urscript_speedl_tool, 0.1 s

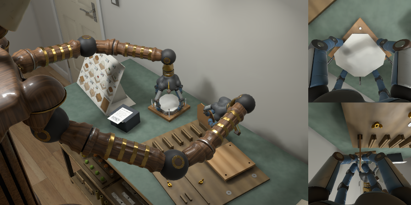R 229 1065 1286, -35 71 61, -86 -50 8, 25, tips 0 -22 179, 23 0 179, 0 22 179, -22 0 179. L 25 1141 1518, 0 100 0, -72 -1 -69, 137, tips 0 80 179, 78 1 179, 0 -77 179, -77 1 179. Base. Camera 1193, -3 60 80, 100 5 0

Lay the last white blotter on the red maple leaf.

speedl(in_tool([0.000, 0.000, 0.000, 0.00, 0.00, 0.00]), a=5) # right
rq_move(232) # right
set_thumb([0.000, 0.020, 0.000]) # right
set_index([-0.030, 0.000, 0.000]) # right
set_middle([0.000, -0.030, 0.000]) # right
set_ring([0.020, 0.000, 0.000]) # right
speedl(in_tool([-0.001, 0.004, 0.026, 0.00, 0.00, 0.00]), a=5) # left
rq_move(96) # left
set_thumb([0.000, 0.000, 0.000]) # left
set_index([0.000, 0.000, 0.000]) # left
set_middle([0.000, 0.000, 0.000]) # left
set_ring([0.000, 0.000, 0.000]) # left
set_base([0.000, 0.000, 0.00])
